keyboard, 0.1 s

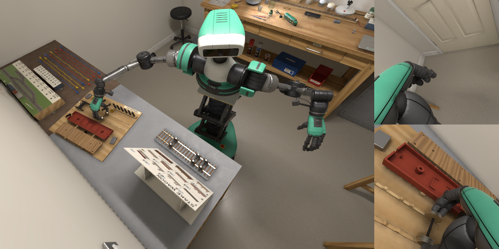R -630 943 720, 0 100 0, -48 0 -88, 53, tips 15 12 124, 24 80 125, 6 80 125, -10 41 66, -21 39 59. L 530 797 420, 0 100 1, 7 -1 100, 96, tips 15 12 123, 21 -106 124, 4 -106 125, -13 -107 122, -28 -104 102. Base. Camera 1826, -5 84 55, 100 5 0

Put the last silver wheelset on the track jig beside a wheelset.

R> x17 thumb 0 4 -1 index 0 -3 -1 middle 0 -2 -1
